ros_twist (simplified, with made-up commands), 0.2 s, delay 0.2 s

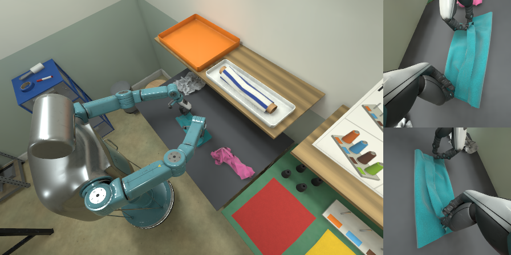R 604 -96 35, -26 -21 -94, 72 60 -34, 0, tips 15 43 123, 22 54 125, 4 53 123. L 623 122 36, -26 22 -94, -72 61 34, 0, tips 14 -39 123, 23 -54 127, 3 -54 126. Base. Camera 343 -572 1073, 21 47 -86, 79 -60 -13

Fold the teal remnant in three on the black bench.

right_twist: {linear: {x: 0.000, y: 0.000, z: 0.000}, angular: {x: 0.00, y: 0.00, z: 0.00}}
right_gripper: {position: 0.030}
right_thumb: {thumb_x: -0.002, thumb_y: -0.058, thumb_z: 0.007}
right_index: {index_x: 0.000, index_y: 0.041, index_z: 0.002}
right_middle: {middle_x: 0.000, middle_y: 0.028, middle_z: 0.002}
left_twist: {linear: {x: 0.000, y: 0.000, z: 0.000}, angular: {x: 0.00, y: 0.00, z: 0.00}}
left_gripper: {position: 0.029}
left_thumb: {thumb_x: 0.000, thumb_y: 0.000, thumb_z: 0.000}
left_index: {index_x: -0.010, index_y: 0.004, index_z: 0.001}
left_middle: {middle_x: 0.000, middle_y: 0.000, middle_z: 0.000}
cmd_vel: {linear: {x: 0.000, y: 0.000}, angular: {z: 0.00}}
